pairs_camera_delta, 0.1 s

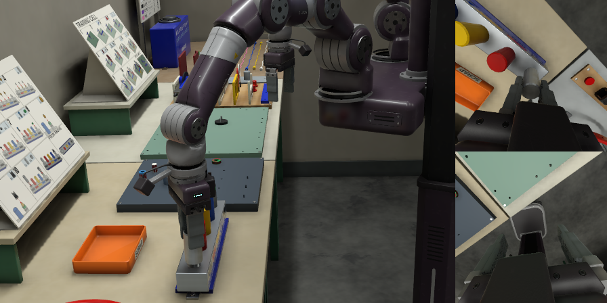R 155 -170 1844, 6 94 35, 50 -33 80, 94. L -66 158 1185, 4 92 40, 39 35 -85, 32. Base. Camera 648, -6 -94 -35

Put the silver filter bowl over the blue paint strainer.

R: position x=+0 y=+0 z=+0 rotation rx=+0.0 ry=+0.0 rz=+0.0 | L: position x=-1 y=+2 z=+2 rotation rx=-0.1 ry=+0.0 rz=+0.0 grip=-32 | base forward=+0 left=+0 turn_left=+0.0
